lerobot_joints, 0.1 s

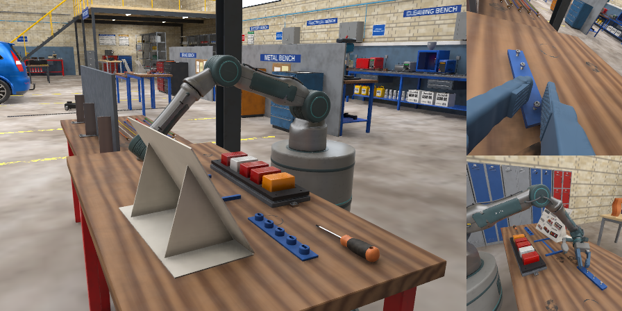R joints 4 64 72 -51 92 -41, 569 -230 893, -53 -74 -41, -83 55 8, 18. Torso joints 173. Base. Camera 1096 1183 1301, -50 -83 -25, -86 51 1
{"j1.pos": 3.9, "j2.pos": 64.1, "j3.pos": 72.4, "j4.pos": -50.9, "j5.pos": 92.0, "j6.pos": -40.7, "grip.pos": 20, "t1.pos": 173.1, "forward.pos": 0.0, "left.pos": 0.0, "turn_left.pos": 0.0}

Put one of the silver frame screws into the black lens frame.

{"j1.pos": 3.9, "j2.pos": 64.1, "j3.pos": 72.4, "j4.pos": -50.9, "j5.pos": 92.0, "j6.pos": -40.8, "grip.pos": 8, "t1.pos": 173.1, "forward.pos": 0.0, "left.pos": 0.0, "turn_left.pos": 0.0}
